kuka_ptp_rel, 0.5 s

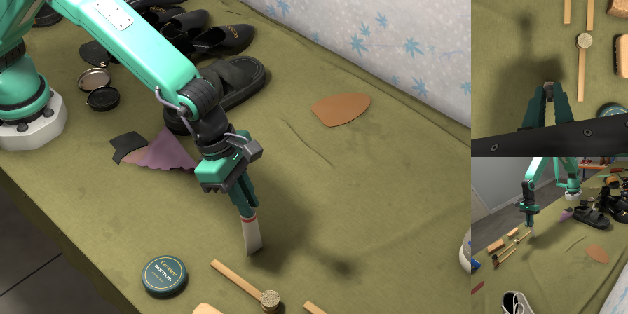R joints -11 38 81 39 171, 613 117 124, 37 7 -93, 33 -94 6, 13. Camera 1246 -366 1065, -56 42 -72, 67 74 -9

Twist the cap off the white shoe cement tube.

PTP_REL {A1 0.22, A2 13.55, A3 -25.87, A4 26.57, A5 -0.15}
GRIP(0.1)
